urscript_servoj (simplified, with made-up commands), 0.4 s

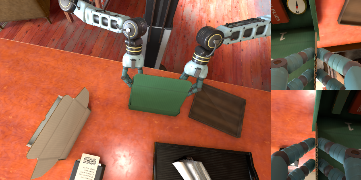R joints 37 34 -63 117 19 -85 -31, 476 -86 183, 53 4 -84, -13 99 -4, 0, tips 19 -6 131, 19 8 131, -19 8 131, -19 -6 130. L joints 58 52 -85 122 31 -71 -21, 477 150 184, 54 -4 -84, 14 99 4, 0, tips 18 6 131, 19 -7 131, -19 -8 130, -19 6 131. Torso joints 932. Base. Camera 743 -41 744, -39 -4 -92, -15 99 2
right: servoj([0.6374, 0.5933, -1.1048, 2.0374, 0.3360, -1.4918, -0.5489])
right: rq_move(255)
right: set_thumb([0.019, -0.006, 0.131])
right: set_index([0.019, 0.008, 0.131])
right: set_middle([-0.019, 0.008, 0.131])
right: set_ring([-0.019, -0.006, 0.130])
left: servoj([1.0137, 0.9036, -1.4890, 2.1218, 0.5437, -1.2477, -0.3655])
left: rq_move(255)
left: set_thumb([0.018, 0.006, 0.131])
left: set_index([0.019, -0.007, 0.131])
left: set_middle([-0.019, -0.008, 0.130])
left: set_ring([-0.019, 0.006, 0.131])
set_torso([0.932])
set_base([0.000, 0.000, 0.0000])

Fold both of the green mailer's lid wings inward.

right: servoj([0.4144, 0.5689, -1.3273, 2.0355, -0.4120, -1.4185, -0.0273])
right: set_thumb([0.019, 0.005, 0.126])
right: set_index([0.019, -0.008, 0.123])
right: set_middle([-0.019, -0.007, 0.123])
right: set_ring([-0.019, 0.007, 0.123])
left: servoj([0.7544, 0.8296, -1.6680, 2.1446, -0.2794, -1.3688, 0.2455])
left: set_thumb([0.018, -0.004, 0.126])
left: set_index([0.019, 0.009, 0.123])
left: set_middle([-0.019, 0.006, 0.124])
left: set_ring([-0.019, -0.009, 0.123])
set_base([0.000, 0.000, 0.0001])
